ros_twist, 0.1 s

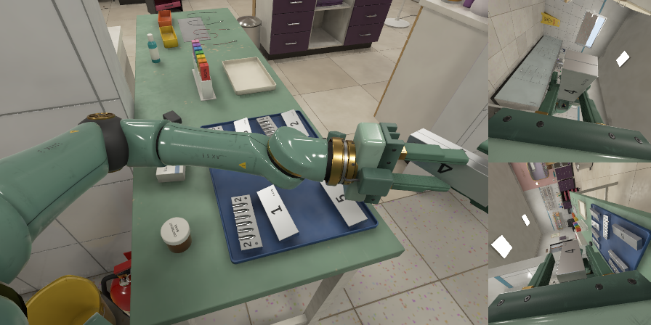R 538 -114 213, 50 86 -9, -5 -8 -100, 60. L 518 -78 210, 33 -94 6, 5 8 100, 39. Camera 180 40 473, 60 34 -72, 49 -87 0

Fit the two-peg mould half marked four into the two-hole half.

right_twist: {linear: {x: -0.014, y: -0.052, z: 0.005}, angular: {x: 0.00, y: 0.00, z: 0.00}}
right_gripper: {position: 0.060}
left_twist: {linear: {x: 0.000, y: 0.000, z: 0.000}, angular: {x: 0.00, y: 0.00, z: 0.00}}
left_gripper: {position: 0.029}
